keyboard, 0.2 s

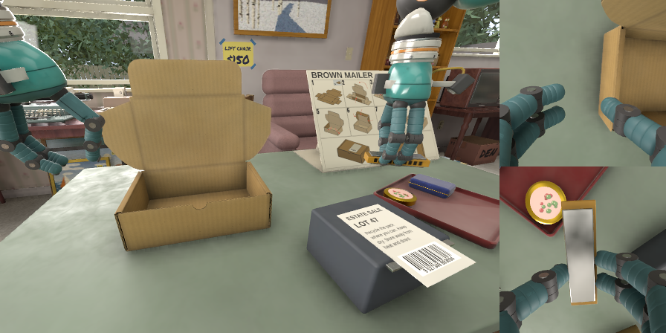R 250 128 364, 1 100 -1, -24 -1 -97, 20, tips 0 -19 145, 12 18 147, -12 18 147. L -262 110 297, 11 97 21, 96 -16 23, 32, tips 0 25 145, 12 -24 146, -12 -24 147. Base. Camera 249, 0 39 92, 100 0 0

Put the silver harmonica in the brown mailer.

R> a59 w2 e17 x15
